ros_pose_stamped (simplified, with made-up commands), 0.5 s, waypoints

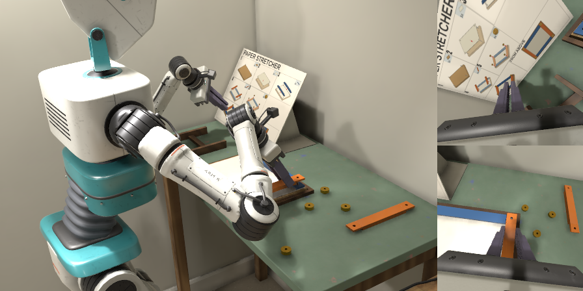R 459 -253 57, 51 -6 -86, -12 -99 0, 29. L 575 214 122, 68 10 -72, -55 -57 -61, 6. Base. Camera -365 -1206 771, 49 76 -43, 82 -56 -7
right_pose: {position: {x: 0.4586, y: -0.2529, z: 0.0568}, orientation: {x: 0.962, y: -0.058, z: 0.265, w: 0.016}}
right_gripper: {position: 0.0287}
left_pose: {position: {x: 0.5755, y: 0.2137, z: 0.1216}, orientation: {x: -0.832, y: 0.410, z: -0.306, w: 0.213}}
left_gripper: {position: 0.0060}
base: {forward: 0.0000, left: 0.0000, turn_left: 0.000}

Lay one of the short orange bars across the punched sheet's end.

right_pose: {position: {x: 0.4583, y: -0.2531, z: 0.0506}, orientation: {x: 0.963, y: -0.058, z: 0.265, w: 0.016}}
right_gripper: {position: 0.0003}
left_pose: {position: {x: 0.5755, y: 0.2138, z: 0.1216}, orientation: {x: -0.832, y: 0.410, z: -0.306, w: 0.214}}
left_gripper: {position: 0.0080}
base: {forward: -0.0002, left: 0.0000, turn_left: 0.000}
